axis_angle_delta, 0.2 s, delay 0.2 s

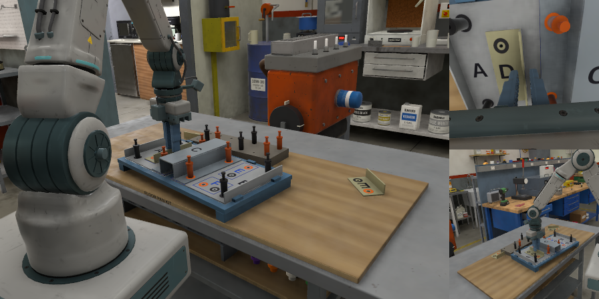R 468 105 936, -1 1 -100, -33 -94 -1, 15. Camera -271 -437 1254, 83 44 -35, 45 -89 -5

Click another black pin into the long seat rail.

position: 3.4 -0.2 5.1
